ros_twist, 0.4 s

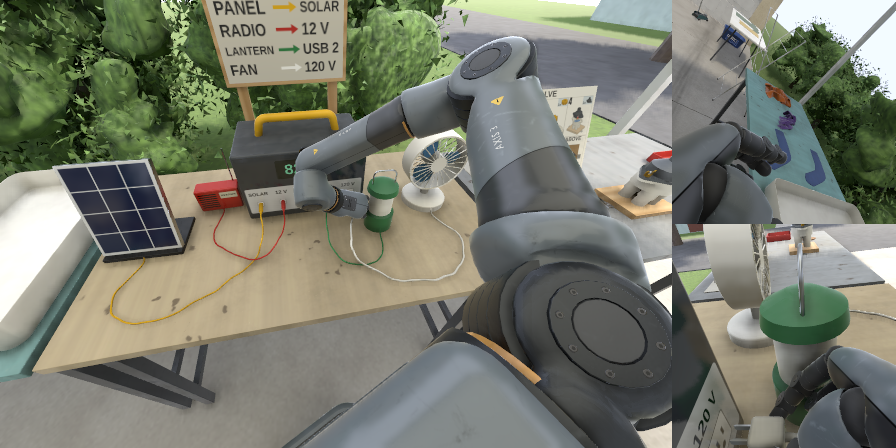R 547 -363 63, 57 -32 -76, -61 -78 -13, 10, tips 16 27 123, 25 62 124, 6 45 64, -14 43 57. L 268 518 418, 90 -36 -25, -34 -93 15, 96, tips 17 13 122, 29 -106 123, 6 -107 125, -18 -107 121. Base. Head -32 46. Camera 118 -42 539, 59 -36 -72, -53 -85 0

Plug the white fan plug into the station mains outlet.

right_twist: {linear: {x: 0.016, y: -0.007, z: 0.000}, angular: {x: -0.10, y: 0.08, z: 0.13}}
right_gripper: {position: 0.000}
right_thumb: {thumb_x: 0.000, thumb_y: 0.000, thumb_z: 0.000}
right_index: {index_x: 0.000, index_y: 0.000, index_z: 0.000}
right_middle: {middle_x: 0.000, middle_y: 0.000, middle_z: 0.000}
right_ring: {ring_x: 0.000, ring_y: 0.000, ring_z: 0.000}
left_twist: {linear: {x: 0.000, y: 0.000, z: 0.000}, angular: {x: 0.00, y: 0.00, z: 0.00}}
left_gripper: {position: 0.096}
left_thumb: {thumb_x: 0.000, thumb_y: 0.000, thumb_z: 0.000}
left_index: {index_x: 0.000, index_y: 0.000, index_z: 0.000}
left_middle: {middle_x: 0.000, middle_y: 0.000, middle_z: 0.000}
left_ring: {ring_x: 0.000, ring_y: 0.000, ring_z: 0.000}
cmd_vel: {linear: {x: 0.000, y: 0.000}, angular: {z: 0.000}}
head: {pan: 0.00, tilt: 0.00}
